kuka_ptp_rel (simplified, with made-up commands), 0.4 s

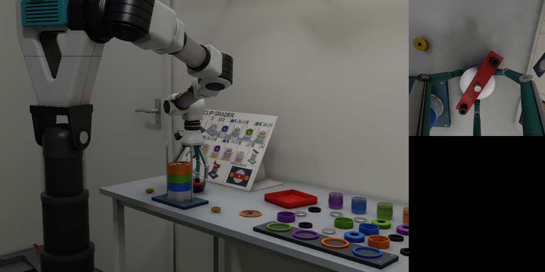R joints 69 12 -99 65 76 -70 105, 644 -33 824, 0 0 -100, 67 -74 0, 77, tips 0 -44 199, 40 23 199, -39 23 199. Torso joints 498. Base. Camera -1041 -951 1283, 88 45 -14, 46 -89 -1

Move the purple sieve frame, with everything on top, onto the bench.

PTP_REL {A1 2.65, A2 2.54, A3 1.82, A4 5.76, A5 0.46, A6 -3.68, A7 4.14}
GRIP(88.2)
SET_thumb({thumb_x 0.0, thumb_y -7.1, thumb_z -0.1})
SET_index({index_x 4.9, index_y 3.2, index_z 0.1})
SET_middle({middle_x -4.4, middle_y 3.0, middle_z 0.0})
